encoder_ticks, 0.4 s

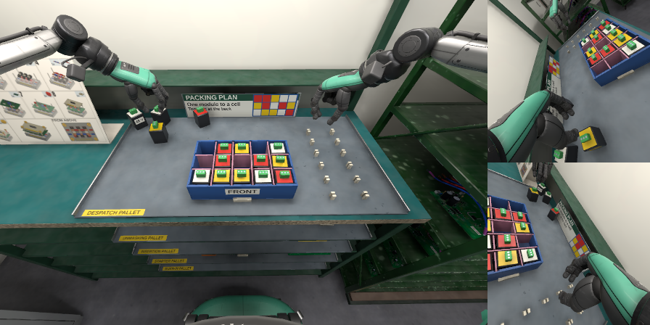R joints 113 62 -107 96 103 -51 -9, 556 -230 162, 0 0 -100, 76 65 0, 25, tips 15 26 125, 24 67 126, 6 66 126, -10 40 66, -21 40 59. L joints 101 46 -96 58 126 -68 -72, 626 270 149, 13 4 -99, -25 97 0, 25, tips 15 -26 125, 23 -67 126, 6 -67 125, -10 -40 66, -21 -39 59. Torso joints 270. Base. Head -1 43. Camera 125 -1 461, 66 -1 -75, -1 -100 0
3333,2749,826,3145,3223,1472,1946,25,15,26,125,24,67,126,6,66,126,-10,40,66,-21,40,59,3192,2567,953,2711,3482,1274,1230,25,15,-26,125,23,-67,126,6,-67,125,-10,-40,66,-21,-39,59,270,0,0,2048,2040,2536

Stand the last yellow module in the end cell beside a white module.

3333,2750,826,3146,3223,1472,1947,25,15,26,125,24,67,126,6,67,126,-10,40,66,-21,40,60,3141,2492,985,2527,3505,1195,1068,26,14,-26,125,23,-67,126,6,-66,125,-10,-40,66,-21,-39,59,270,0,0,2048,2039,2536
